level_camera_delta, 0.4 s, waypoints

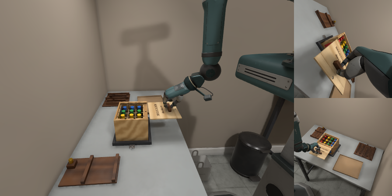R 103 316 591, -13 91 40, -99 -11 -9, 2, tips 15 35 124, 16 60 125, 7 44 67. Base. Camera 1254, 0 42 91, 100 1 0

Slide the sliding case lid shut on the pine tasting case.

R403501494501490501498t501505498i500496499m500500500 B500500500
